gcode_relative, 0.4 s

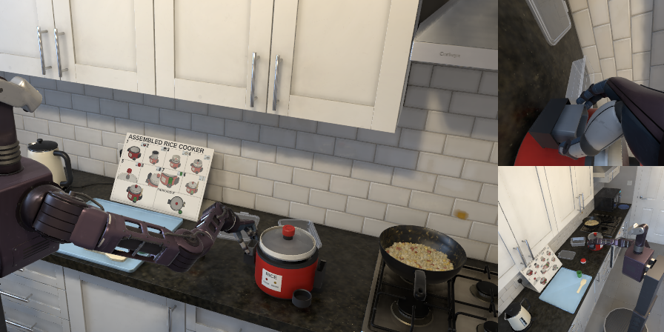R 682 -259 122, 20 -51 -83, 96 26 7, 57, tips 13 4 105, 20 73 106, 6 74 105, -8 36 48, -18 35 43. Base. Camera -451 -1000 991, 76 52 -40, 58 -81 5

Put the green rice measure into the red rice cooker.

G91 G1 X-3.7 Y11.0 Z20.9 A0.7 B0.2 C0.0 S67.7
M100 (thumb) 0.0 -3.2 0.1
M100 (index) 0.1 4.1 0.1
M100 (middle) 0.0 3.9 0.0
M100 (ring) 0.1 -0.4 2.7
M100 (little) -0.1 -0.9 1.2
